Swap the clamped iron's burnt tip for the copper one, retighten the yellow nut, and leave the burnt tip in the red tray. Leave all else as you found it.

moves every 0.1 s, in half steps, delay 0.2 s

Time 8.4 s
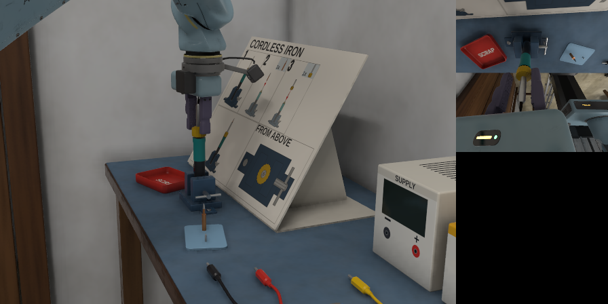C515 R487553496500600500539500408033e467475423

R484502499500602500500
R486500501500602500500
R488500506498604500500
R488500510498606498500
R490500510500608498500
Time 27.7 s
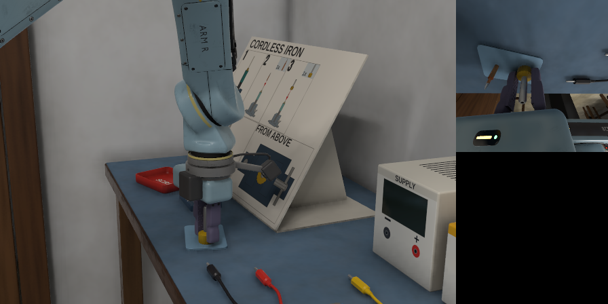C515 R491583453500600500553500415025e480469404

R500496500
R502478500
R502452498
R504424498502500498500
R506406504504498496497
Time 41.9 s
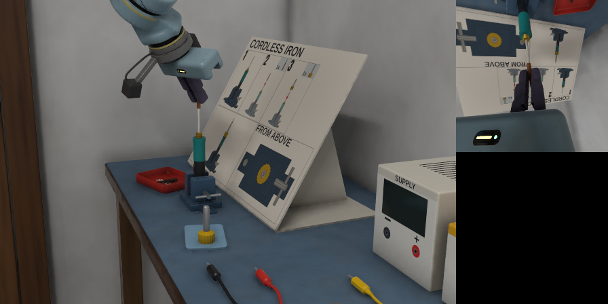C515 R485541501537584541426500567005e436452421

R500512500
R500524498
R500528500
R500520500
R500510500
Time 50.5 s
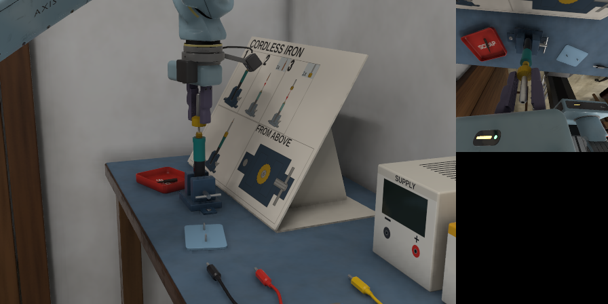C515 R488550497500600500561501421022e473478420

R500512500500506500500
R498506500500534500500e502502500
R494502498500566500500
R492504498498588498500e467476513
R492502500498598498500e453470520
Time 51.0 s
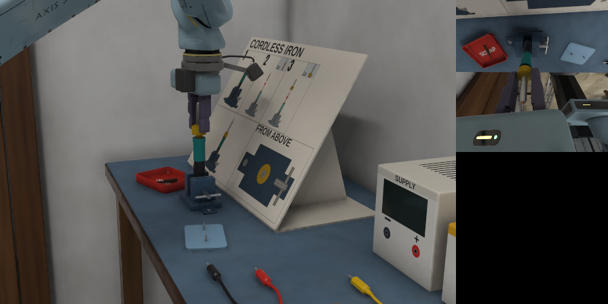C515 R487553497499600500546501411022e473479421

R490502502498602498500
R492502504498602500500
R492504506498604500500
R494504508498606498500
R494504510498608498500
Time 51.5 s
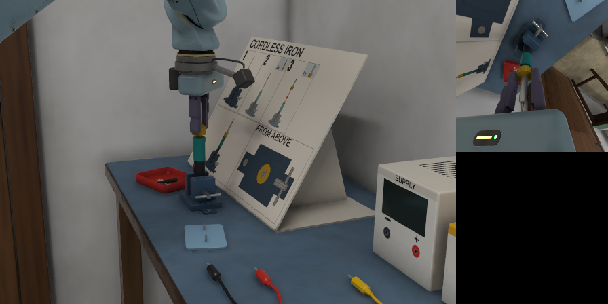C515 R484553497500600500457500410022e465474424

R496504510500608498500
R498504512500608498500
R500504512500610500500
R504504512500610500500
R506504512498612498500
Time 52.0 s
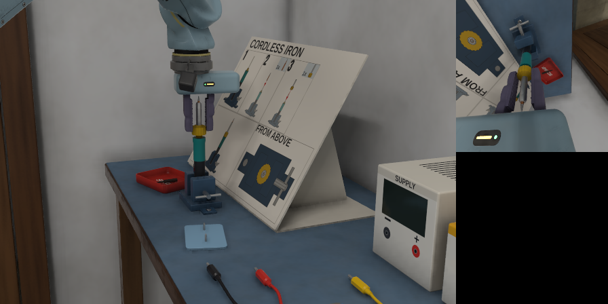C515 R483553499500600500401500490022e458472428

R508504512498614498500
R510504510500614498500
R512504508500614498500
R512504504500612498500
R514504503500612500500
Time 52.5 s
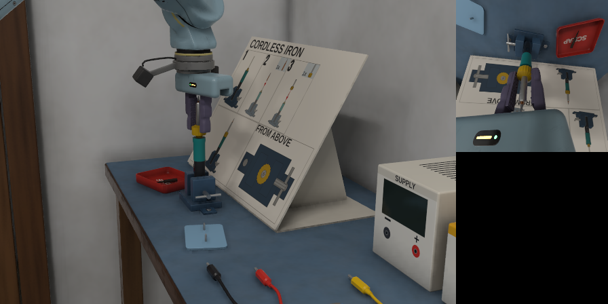C515 R484553502500600500443500582022e451474433

R514504501498612500500
R512504498498612498500
R512504496500614498500
R510504494500614500500
R508504492500614500500
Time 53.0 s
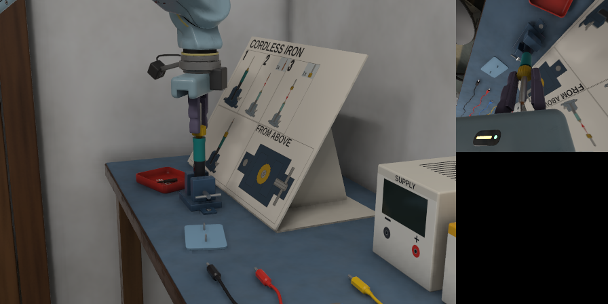C515 R487553502500600500552500585022e445476438

R506504490500612498500
R504504488500614498500
R502504488500618498500
R500504488500618498500
R496504490500618500500
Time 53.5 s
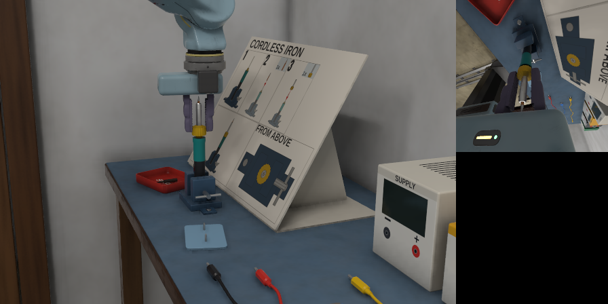C515 R488553500500600501600500494022e438477441

R494504490498612500500
R494502492498600498500
R496502494500574498500
R498502498500538498500
hold
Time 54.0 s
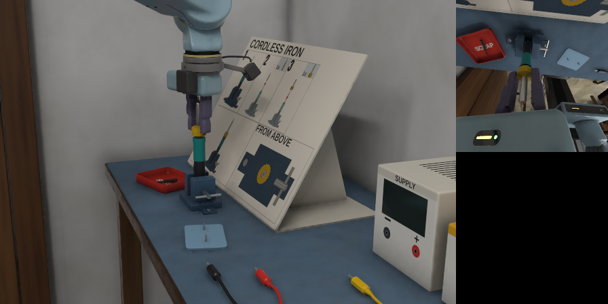C515 R487554497499600501558501418022e431479443

hold
R500502500498498500511
Re494508504
hold
hold
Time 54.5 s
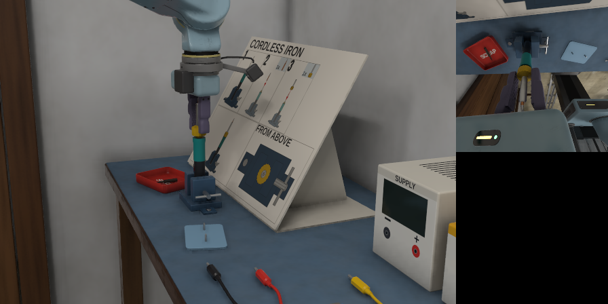C515 R487554497500600500549500413026e429480444

R500498500500498500500e494504504
R506498500500472500500e500504502
R510500500500438500500
R514500503500412500500
R510500510500392502500
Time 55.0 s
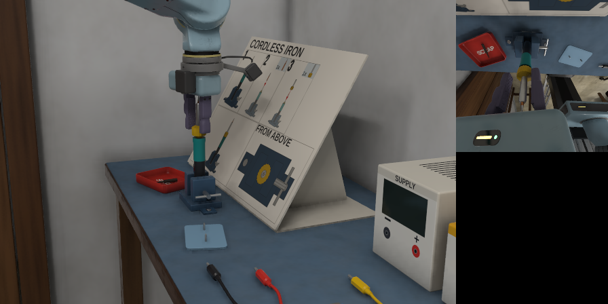C515 R488554497500600500568500427033e430481445

R505500514500382502500
R503500516500384500500
R499500516500384500500
R495500516500382502500
R493500514500382502500
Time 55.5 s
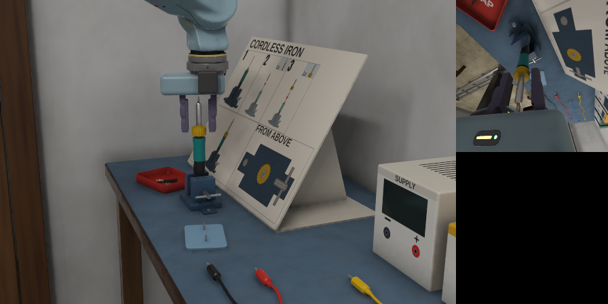C515 R489554501500600500597500524033e439479441

R490500512500382500500
R488500510500382500500
R486500505498384502500
R484500501498382502500
R484500499500384500500
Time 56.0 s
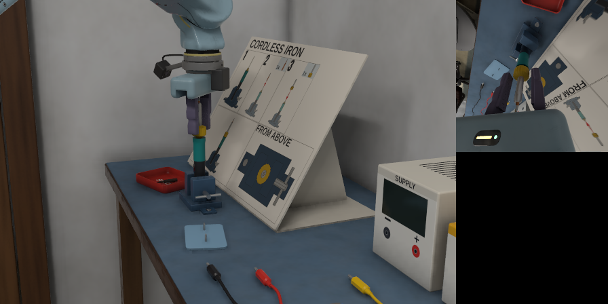C515 R487553503500600500531500595033e444478439

R484500495502382500500
R486500493500382502500
R488500490500384502500
R490500488500386500500
R493500484500386500500
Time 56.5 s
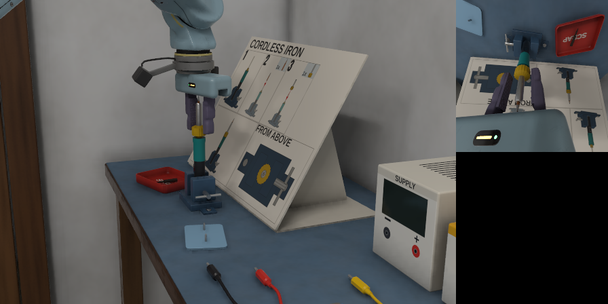C515 R483553503500600500429500570033e449475435

R497500486500388500500
R501500486500388502500
R503500484500390502500
R507500486502392502500
R508500488502394500500
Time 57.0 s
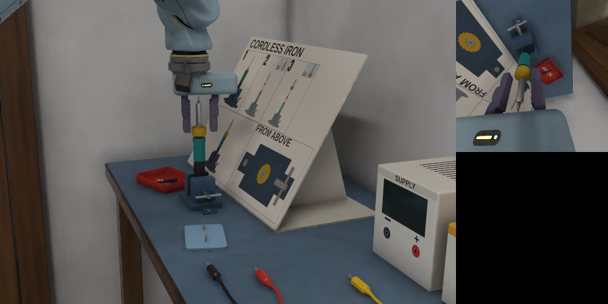C515 R482553499500600500404500472033e456472429

R510500490500394500500
R512500492500394500500
R514500495500396502500
R514500497500398502500
R514500501502400502500
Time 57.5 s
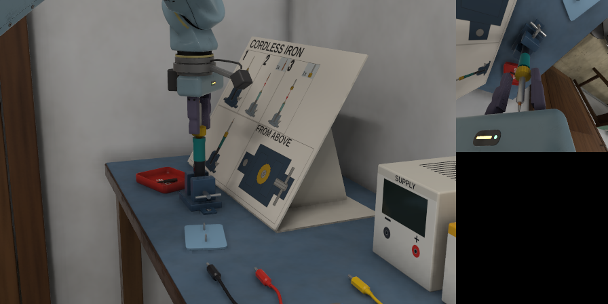C515 R485553496500600500481500402033e465473423

R512500504502406500500
R510500506500412500500
R506500506500436500500
R502500504500470500500
hold
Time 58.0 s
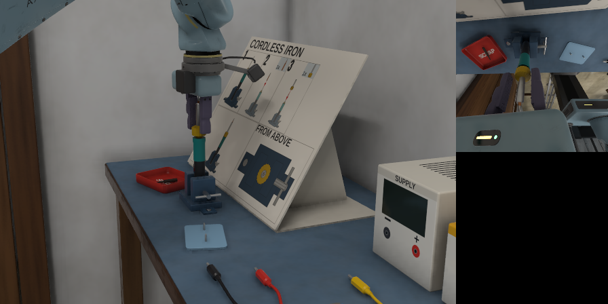C515 R488553497500600500559500419033e470477422

hold
hold
R498500502500500502495
R496500504500500502466
hold
hold
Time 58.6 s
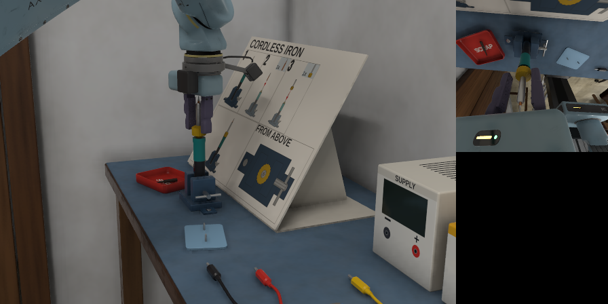C515 R488553497500600500561500421033e470477423

hold
R500500500500506500500
R496502500500534500500
R494502498500566498500
R492502498500588498500
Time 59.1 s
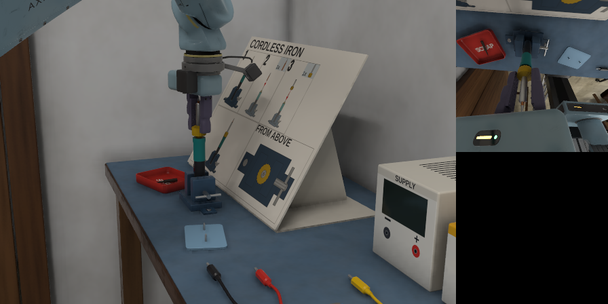C515 R487553497499600500560500420022e470477423

R490502500498598500500e486492505
R490502502498602500500
R490502504498602498500
R490502506498604498500
R492502508500604498500
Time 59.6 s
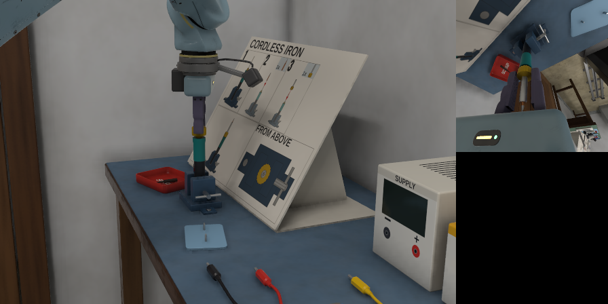C515 R485553497499600500474500403022e464474424

R494502510500606500500
R496502512500606500500
R498502512498610498500
R499502514498610498500
R501502514500612498500
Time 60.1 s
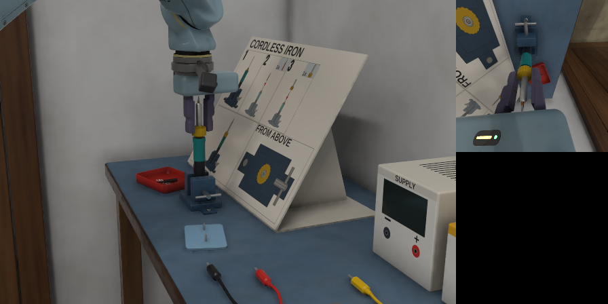C515 R483553498500600500408500460022e459472427

R506502512500612498500
R508502512500612498500
R510502510500614498500
R512502508500614498500
R512502506500612498500
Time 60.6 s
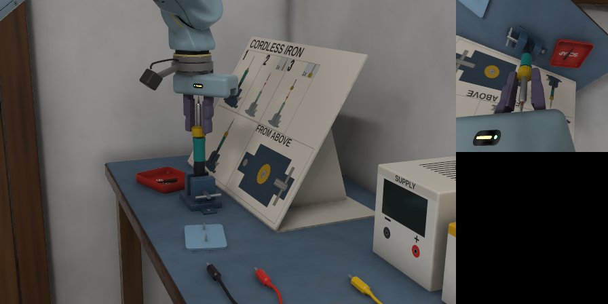C515 R483553501499600500419500559022e452474433

R514502505500612498500
R514502501498612498500
R514502499498614498500
R512502496500612498500
R510502494500612498500
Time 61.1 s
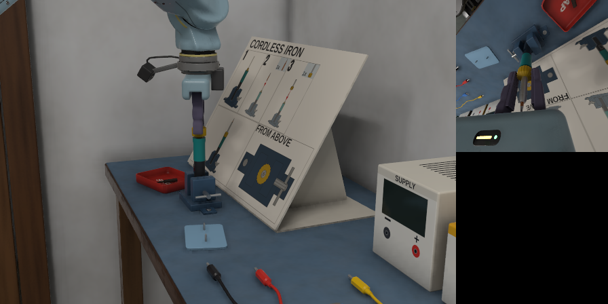C515 R486554502500600500513500599022e446476437

R510502492500614500500
R506502490500612500500
R504502490500612498500
R502502488498616498500
R500502488498618498500
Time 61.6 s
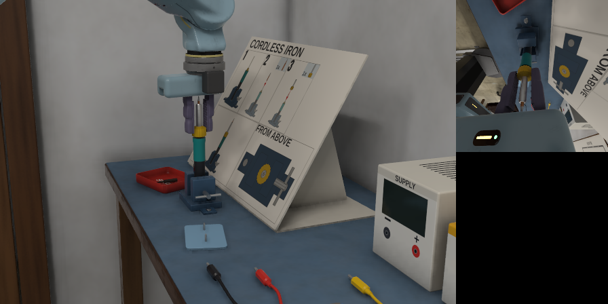C515 R488554501499600500593500537022e440478440

R496502490500616498500
R496502490500612498500
R494502492500598498500
R496500494500574498500
R498500498500536498500
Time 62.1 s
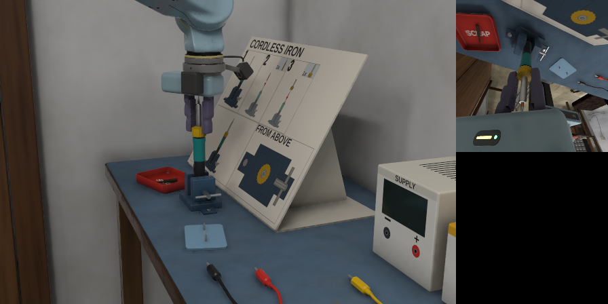C515 R487554498499600500569501428022e430480444

hold
hold
R500500500498500500511
hold
hold
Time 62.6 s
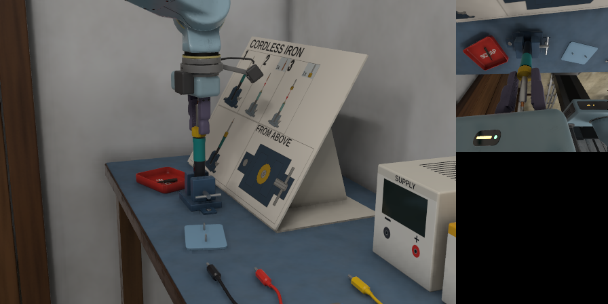C515 R487554497499600501550501413022e429481445

R500500500
R500500500500498498500
R504500498500474500500
R510500498500444500500
R514500505500416500500
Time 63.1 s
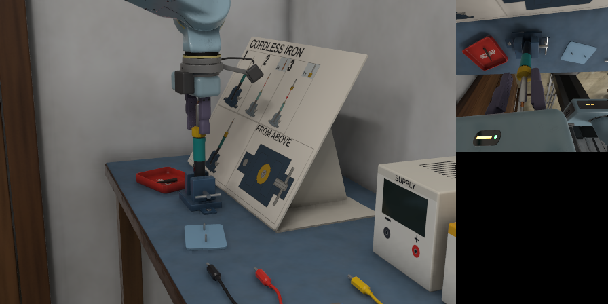C515 R487554497500600500552500415033e429481445

R510500510500394502500
R505500514500382502500
R503500516500380502500
R499500516500380502500
R497500516500382502500
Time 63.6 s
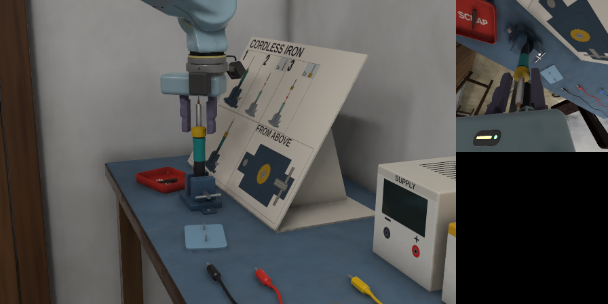C515 R489554499500600500597500477033e437479442

R493500514500384500500
R490500512500386500500
R488500510500386502500
R486500507500384502500
R484502503500384500500
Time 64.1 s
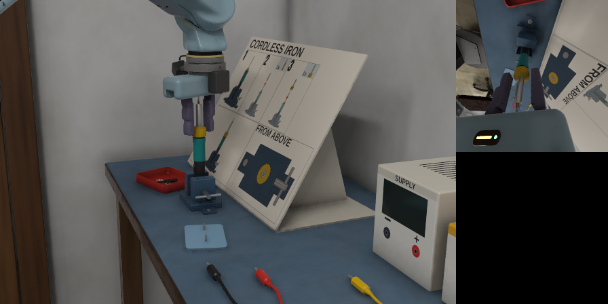C515 R488554503500600500564500577033e444478439

R482500499500384500500
R484500495500382502500
R486500493500382502500
R488500490500384500500
R490500488500386500500
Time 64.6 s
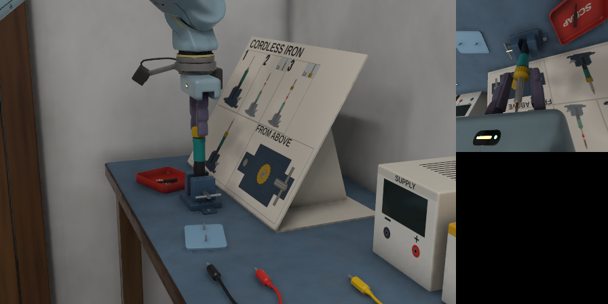C515 R484554503500600500460500592033e449476435

R493500486500388502500
R497498486500388502500
R501498486502390500500
R503500486502392500500
R505500486500392502500
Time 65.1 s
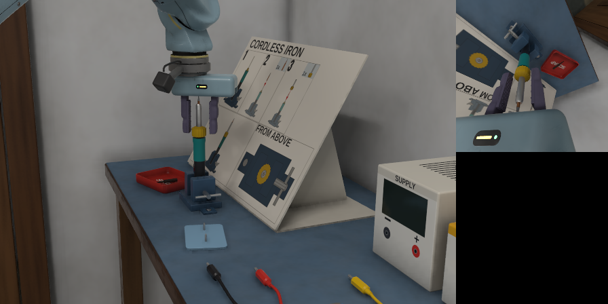C515 R482554500500600500400500508033e455473430

R506500488500392502500
R510500488502394500500
R512500490502396500500
R512500494500396502500
R514502499500398502500
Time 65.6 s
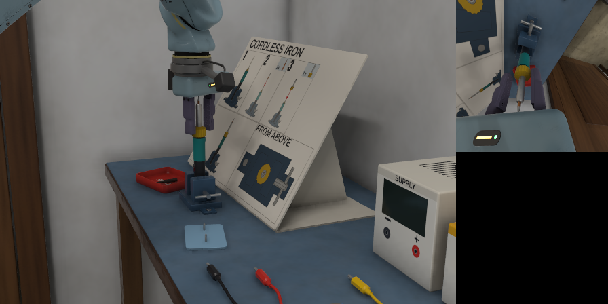C515 R483554497500600500441500419033e462472425

R514500501502402500500
R512500502502406500500
R508500506500416500500
R506500506500436500500
R504500504500468500500
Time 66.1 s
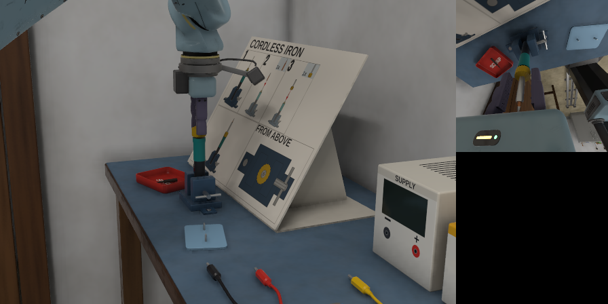C515 R487554496500600500538500408033e470476422

hold
hold
hold
R498500500500502502495
R498500502500502502466
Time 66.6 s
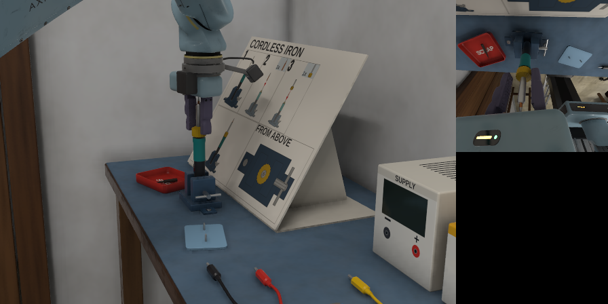C515 R488554497500600500557500418033e470477422

R498500502
hold
hold
R500502500500504500500
R496502498500532500500
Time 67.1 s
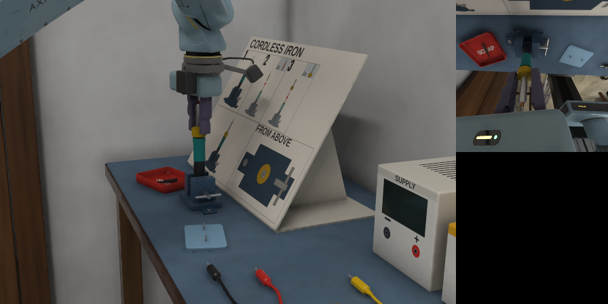C515 R487554497499600500557501418022e470477422

R494502498498562498500
R490502498498586498500
R490502500498596500500
R490502502498602500500
R490502504498604498500
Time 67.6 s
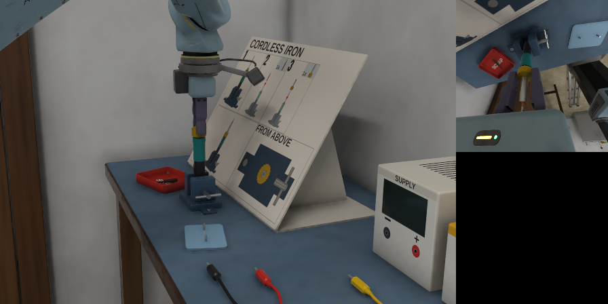C515 R486554497499600500501500400022e467475423

R490502506498604498500
R492502508498606498500
R494502510498606500500
R496502512498608500500
R498502512498606498500
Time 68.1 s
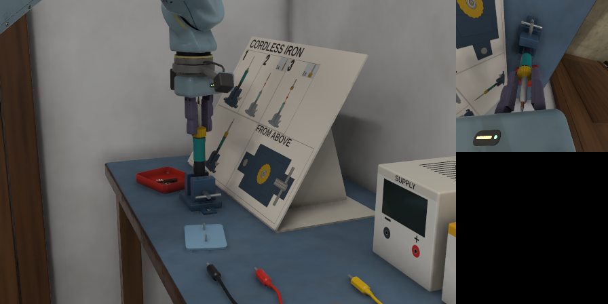C515 R483554498500600500416500446022e460473427

R500502512500610498500
R501502514500612498500
R506502512500612498500
R508502512500614498500
R510502510500612498500
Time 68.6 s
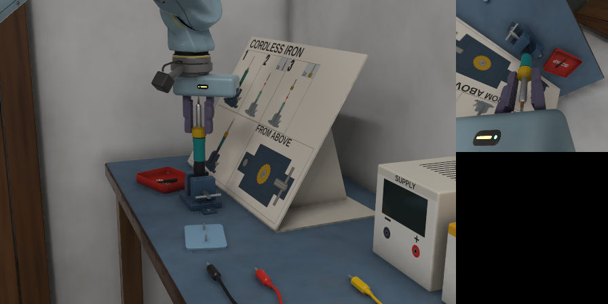C515 R483554500499600500406500534022e454473431

R512502508498612498500
R512502504498614498500
R514502503500612498500
R512502500500612498500
R512502496498612498500
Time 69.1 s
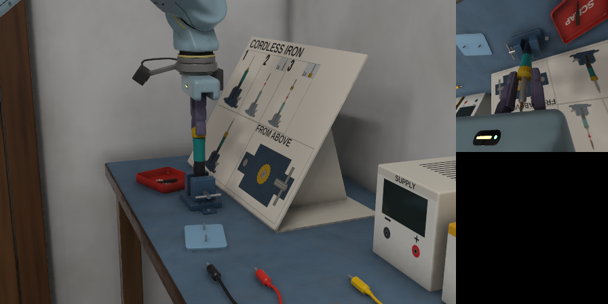C515 R485554502499600500485500599022e448476436

R512502494500612498500
R510502492500612500500
R508502490498616500500
R506502488498616498500
R502502488498618498500
